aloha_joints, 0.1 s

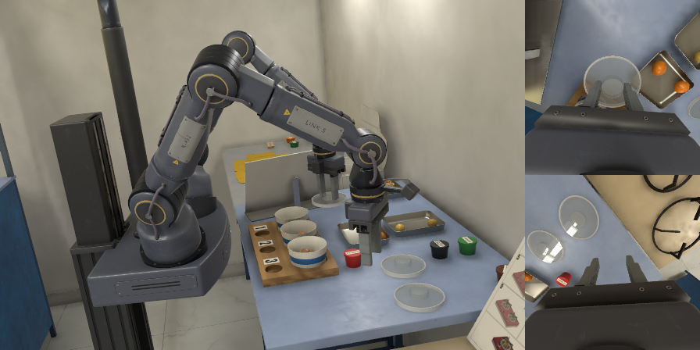R joints 12 32 2 89 -25 57 33, 502 -318 991, 0 1 -100, -50 -86 -1, 49. L joints -24 40 -26 101 -6 42 48, 475 178 950, 1 0 -100, 65 -76 1, 40. Torso joints 576. Base. Camera 329 -1271 1472, -3 96 -29, 99 0 -11
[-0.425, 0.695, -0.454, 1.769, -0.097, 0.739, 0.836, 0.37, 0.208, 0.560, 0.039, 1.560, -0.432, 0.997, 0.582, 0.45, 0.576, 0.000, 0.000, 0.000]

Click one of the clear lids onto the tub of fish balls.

[-0.547, 0.583, -0.495, 1.967, -0.132, 0.687, 0.923, 0.32, 0.208, 0.560, 0.039, 1.560, -0.432, 0.996, 0.582, 0.45, 0.576, 0.000, 0.000, 0.000]
